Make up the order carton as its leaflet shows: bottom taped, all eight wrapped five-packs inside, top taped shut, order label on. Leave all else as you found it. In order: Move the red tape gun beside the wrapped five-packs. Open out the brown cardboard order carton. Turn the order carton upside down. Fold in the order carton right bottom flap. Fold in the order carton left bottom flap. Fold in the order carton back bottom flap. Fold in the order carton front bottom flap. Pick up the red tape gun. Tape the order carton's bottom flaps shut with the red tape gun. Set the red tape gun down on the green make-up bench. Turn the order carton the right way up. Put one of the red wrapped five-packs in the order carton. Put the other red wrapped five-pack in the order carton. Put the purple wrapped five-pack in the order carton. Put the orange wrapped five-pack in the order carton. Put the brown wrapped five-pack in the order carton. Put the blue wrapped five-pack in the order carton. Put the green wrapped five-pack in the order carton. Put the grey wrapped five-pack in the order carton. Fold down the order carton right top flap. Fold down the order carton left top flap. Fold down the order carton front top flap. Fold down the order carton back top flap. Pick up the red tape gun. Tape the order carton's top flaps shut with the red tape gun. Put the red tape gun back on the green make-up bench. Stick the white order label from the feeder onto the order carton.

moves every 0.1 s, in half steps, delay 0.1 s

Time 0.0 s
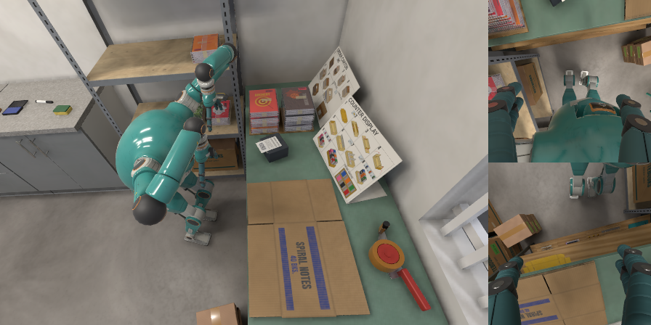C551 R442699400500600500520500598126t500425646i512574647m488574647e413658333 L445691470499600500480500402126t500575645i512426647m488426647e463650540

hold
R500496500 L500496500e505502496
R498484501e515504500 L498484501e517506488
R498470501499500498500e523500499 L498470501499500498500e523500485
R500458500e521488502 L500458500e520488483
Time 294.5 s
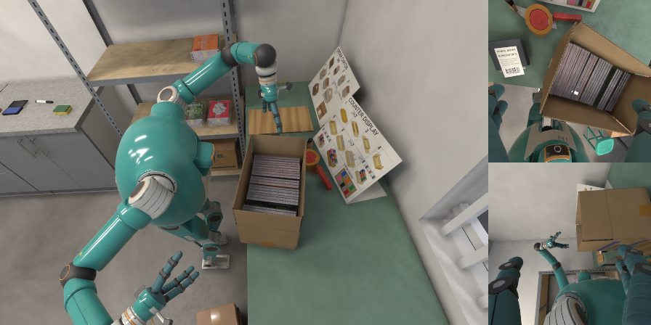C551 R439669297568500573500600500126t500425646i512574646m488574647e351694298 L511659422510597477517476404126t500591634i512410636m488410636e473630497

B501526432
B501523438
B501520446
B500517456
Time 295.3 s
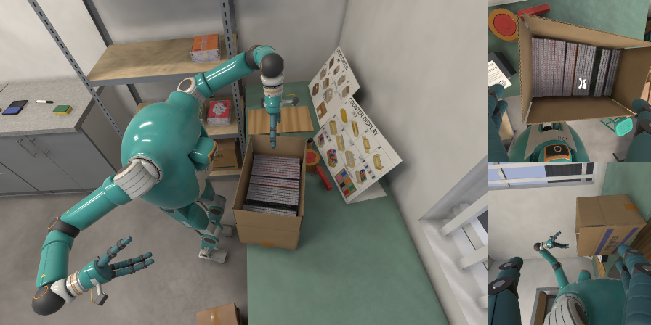C551 R406669307586500550500600500126t500425646i512574646m488574647e320694337 L511659406503597475488475404126t500591634i512410636m488410636e499630488

hold
hold
hold
R520504502501500502500t500502500i500497500m500498500 L501502502
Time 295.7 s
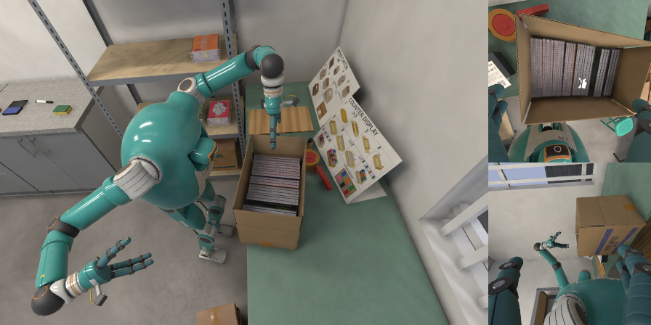C551 R406669307586500551500600500126t500425646i512574646m488574647e320694337 L511659405503597475488476404126t500591634i512410636m488410636e499630488

R543512503501500504500t500510500i500489500m500490500 L499504504
R575520506502500506500t500512500i500487500m500488500 L500508506
R601526508503498510500t500511500i500488500m500489500 L500512506
R614530508504498511500t500508500i500488500m500489500e531494438 L501514508
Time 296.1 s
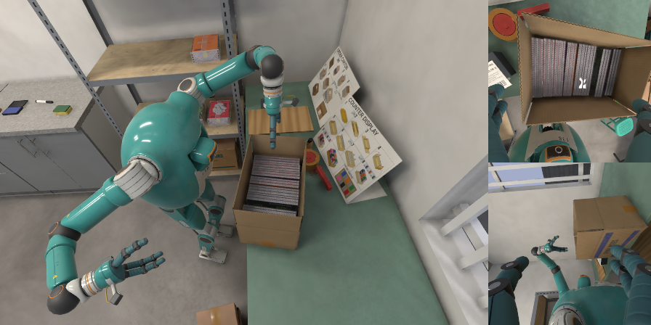C551 R418673308586502551497600501111t500435646i512562647m488563647e322695334 L511660407503597475488475404126t500591634i512410636m488410636e499631489

R616532509503500510500t500507500i500488500m500489500e536490434 L499514509
R617532511503500510500i500488500m500489500 L499514509
R618530509502500512500t500506499i500488500m500489500 L499510509
R620532508502500512500t500507499i500488500m500489500 L501514508
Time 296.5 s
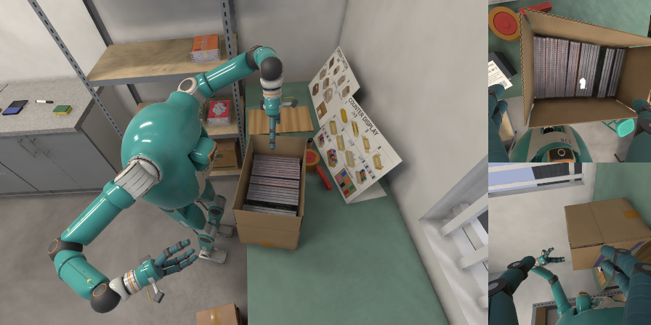C551 R446680310584508553488599504088t500444646i512547647m488550647e334693314 L511664409503597475488476404126t500591634i512410636m488410636e499633492

R618532509504500511500t500508500i500488500m500489500 L501514508
R618530509506500519500t500509500i500489500m500488500 L499518511
R619530506507498529500t500509500i500495500m500490500e594424412 L498520513
R620530508510498537500t500509500i500496500m500495500e609406415 L499522515
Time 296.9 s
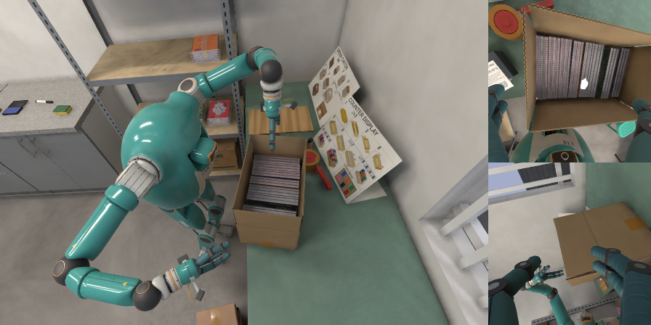C551 R469686312582515555477597507068t500452646i512536647m488538647e347689301 L511667411503597475488476404126t500591634i512410636m488410636e500634494

R616530507511498541500t500509500m500496500 L500520513
R594526504511498534500t500502500i500499500m500499500 L501524510
R568514502508498525500t500506499i500493499m500493499 L502512506500498500500
R553512502507500521500t500503500i500499500m500499500 L499510504
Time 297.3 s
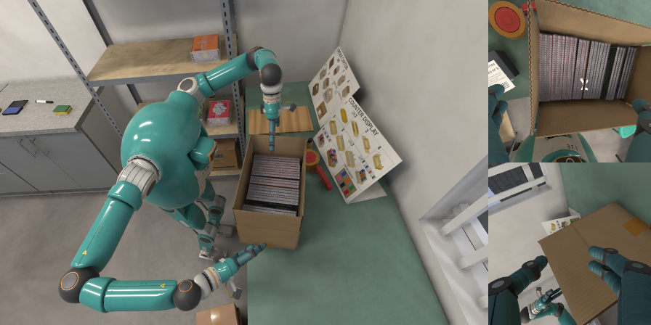C551 R491692314574531559453587513057t500460646i512534647m488534647e371672287 L511671413503597475488476404126t500591634i512410636m488410636e499636497

R551512503505500522500t500505500 L497512505
R548508506506498525500t500507499i500497499m500497499 L500514506
R538502515511496534500t500502500i500502500m500501500e567488493 L502518506
R528500523513496542500t500501500e561508495 L499520504
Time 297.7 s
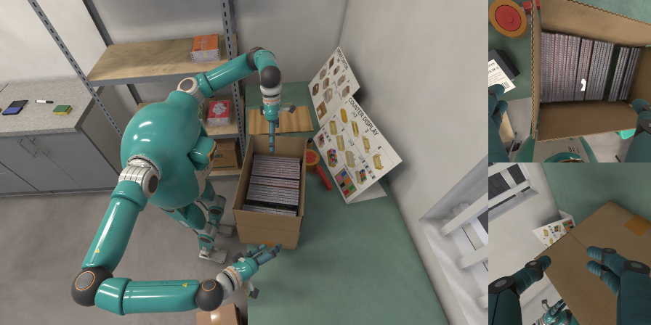C551 R501694315567541562438577516047t500466645i512531646m488531646e386664284 L511674414503597475489476404126t500591634i512410636m488410636e499638499

R516496524515494548500i500503501e566508498 L499522503
R508486527516494550500e565502500 L499518503
R501488529517494553500 L501526502
R498492532518494555500 L501530502
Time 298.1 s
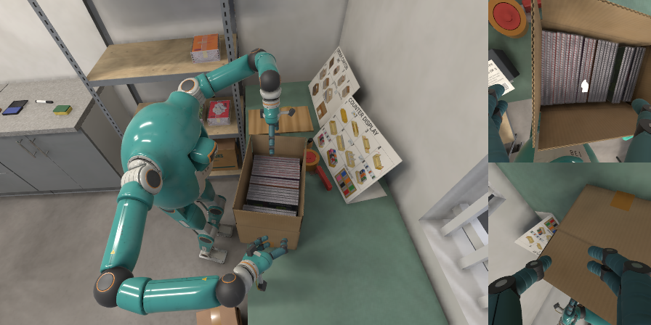C551 R504694321546554570414547520050t500466645i512533647m488532647e400665283 L510679415503597475489476404126t500591634i512410636m488410636e500640500

R498484532517492553500 L500522500
R495488531516492550500 L500522500
R495492525512494538500 L500518500
R497494518508498525500 L500512500
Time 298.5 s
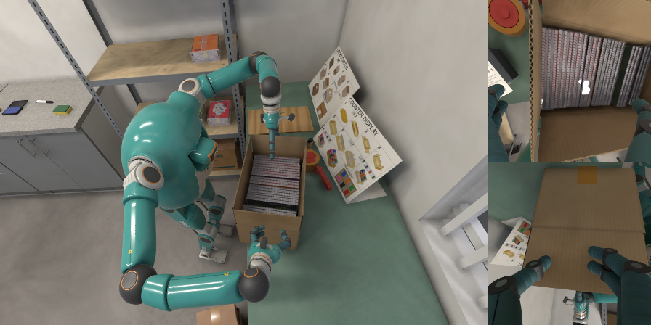C551 R502691328520558579402509518050t500466645i512533647m488532647e415667285 L510684415503597475489476404126t500591634i512410636m488410636e501643501

R499498509504498513500
hold
R500500500500500500500
hold
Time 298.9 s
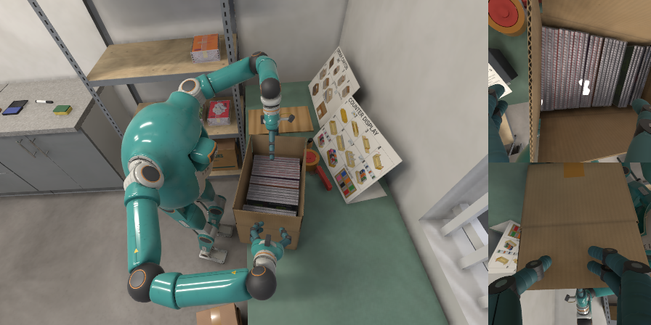C551 R502691330514557581402500518050t500466645i512533647m488532647e419668286 L510685415503597475489476404126t500591634i512410636m488410636e501644501

L499500498
R500496506498500501500 L499496490498500501500
R501492516496500499500 L496492480496500501500
R501486531494500500500 L494486466494500500500
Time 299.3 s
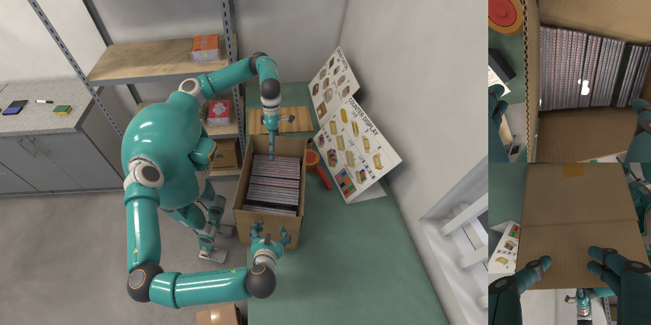C551 R502691331514558580402500518050t500466645i512533647m488532647e419667286 L510685413502597474489475404126t500591634i512410636m488410636e501644501

R501484544492502501500 L491484452492502501500
R504490551488502495500 L489490445490500501500
R509498554486500490500m500501500 L486500442489498499500
R515506554484500488500 L482510445491500499500
